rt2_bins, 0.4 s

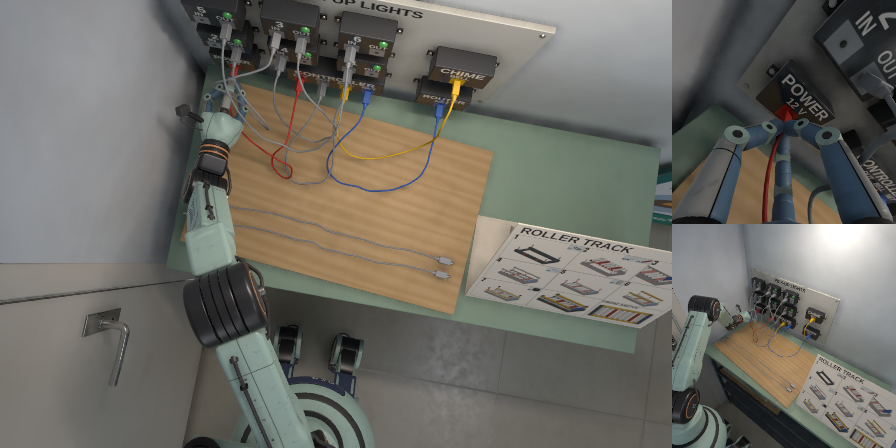R 692 295 976, 98 2 -22, 7 -97 24, 2, tips 0 -9 146, 5 3 145, -11 5 146. Base. Camera 347 27 2015, 8 -1 -100, 17 -98 2

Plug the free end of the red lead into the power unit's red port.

0 125 128 128 128 128 128 243 128 115 132 143 137 134 114 136 134 128 128 128
